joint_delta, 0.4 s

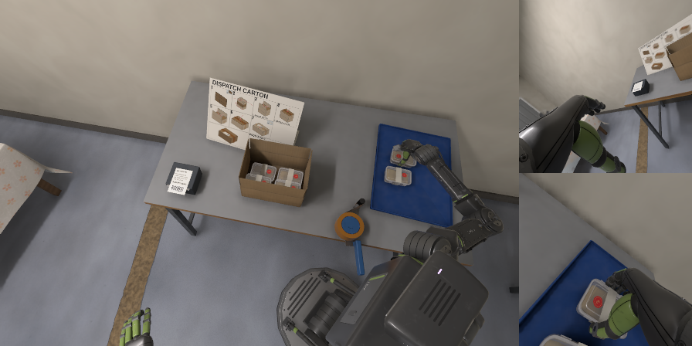R joints 128 127 -124 99 41 -65 50, 231 -695 844, 0 0 -100, 42 -91 0, 69, tips 16 5 125, 21 89 126, 4 90 125, -12 89 121, -28 87 109. L joints 17 71 22 99 95 -72 -18, 465 442 1123, 38 -18 -91, -82 38 -42, 96, tips 15 13 123, 21 -105 124, 4 -106 125, -13 -107 122, -28 -104 102. Torso joints 401. Base. Camera 292 207 1977, 29 -32 -90, -74 -67 0

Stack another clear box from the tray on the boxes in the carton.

R493498518507509488496485t500521499i500488500m501492500r500497500l500498500 Lt500500500i500500500m500500500r500500500l500500500 B500500500
